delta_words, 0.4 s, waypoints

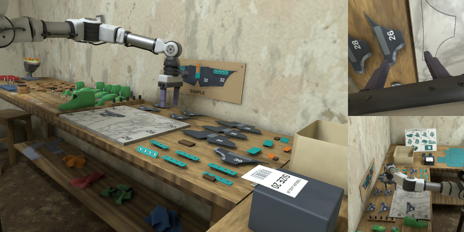R -7 212 1059, -1 100 0, -62 -1 -79, 72. Base. Camera 280, 1 24 97, 100 -6 0

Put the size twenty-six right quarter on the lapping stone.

R right 43 down 19 away 4 tipaway 1 ccw 1
